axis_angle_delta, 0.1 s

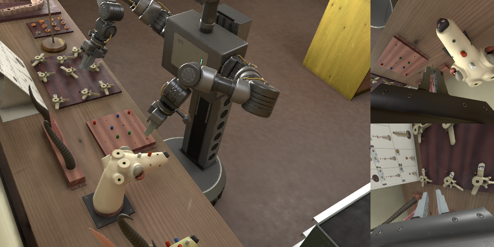R 479 -314 176, 50 -9 -86, -86 -1 -50, 20. L 545 227 242, 30 -26 -92, 90 40 18, 10. Base. Camera 1165 901 1162, -56 -46 -68, -72 68 13

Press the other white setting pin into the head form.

right position: 0.0 0.0 0.0
left position: -0.1 5.4 0.4; rotation: -0.33 -0.56 0.76 4.3; gripper: 0.0
base: 0.0 0.0 0.0
